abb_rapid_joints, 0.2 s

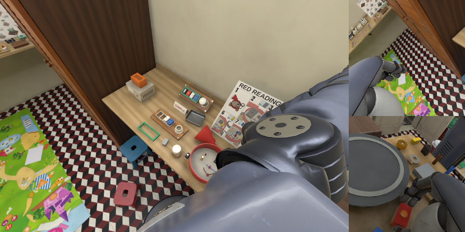R joints 46 95 -117 117 -84 49 59, 46 -410 29, -16 -13 -98, -65 76 0, 39, tips 16 20 124, 23 74 125, 6 74 125, -10 40 66, -21 39 60. L joints 113 51 -75 117 85 -98 64, 472 185 515, 0 0 -100, -100 0 0, 96, tips 15 12 123, 21 -106 124, 4 -106 125, -13 -107 122, -28 -104 102. Torso joints 792. Base. Head -36 54. Camera 110 -44 694, 48 -35 -81, -59 -81 0
T_ROB_R: MoveAbsJ [46.2,95.1,-117.3,117.0,-83.7,49.3,59.3], vmax, fine, tool0;
T_ROB_R: g_MoveTo 38.9;
T_ROB_R: Set_thumb [15.5,20.2,124.4];
T_ROB_R: Set_index [23.5,73.8,125.2];
T_ROB_R: Set_middle [5.9,74.3,125.0];
T_ROB_R: Set_ring [-9.8,40.3,66.5];
T_ROB_R: Set_little [-21.4,38.9,60.1];
T_ROB_L: MoveAbsJ [113.4,50.9,-74.5,116.8,84.6,-98.2,64.4], vmax, fine, tool0;
T_ROB_L: g_MoveTo 96.0;
T_ROB_L: Set_thumb [15.1,12.0,123.1];
T_ROB_L: Set_index [21.1,-105.7,124.2];
T_ROB_L: Set_middle [4.0,-106.2,125.3];
T_ROB_L: Set_ring [-12.5,-106.9,121.5];
T_ROB_L: Set_little [-28.1,-104.4,102.2];
Set_torso [792.0];
Set_base [0.0,0.0,0.0];
Set_head [-36.3,53.6];

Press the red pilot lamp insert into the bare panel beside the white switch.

T_ROB_R: g_MoveTo 31.4;
T_ROB_R: Set_thumb [14.6,24.2,124.4];
T_ROB_R: Set_index [23.5,69.4,125.2];
T_ROB_R: Set_middle [5.9,70.3,125.0];
T_ROB_R: Set_ring [-9.8,40.3,66.6];
T_ROB_R: Set_little [-20.7,38.6,59.8];
Set_base [0.1,0.0,0.0];
